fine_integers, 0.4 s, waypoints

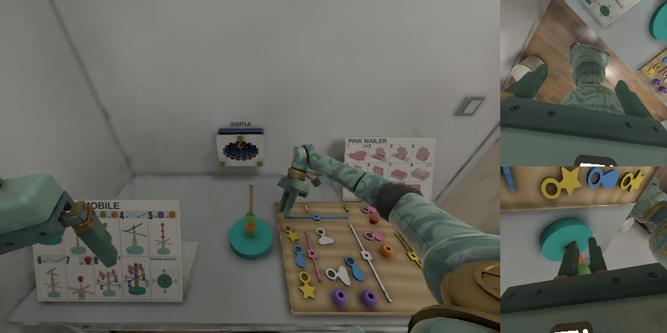R 461 -345 132, -28 51 -81, -94 3 34, 17. L 325 124 398, 0 0 -100, 0 -100 0, 110. Base. Head -27 34. Camera 136 -41 617, 73 -38 -57, -46 -89 0
46061,-34550,13230,-18978,21507,8979,1733,32546,12360,39827,-31392,-12,69,11000,0,0,0,-4783,6004

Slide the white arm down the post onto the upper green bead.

42663,-39810,11953,-14660,26477,8274,1733,32547,12360,39824,-31386,-10,62,11000,5,2,5,-4780,6008
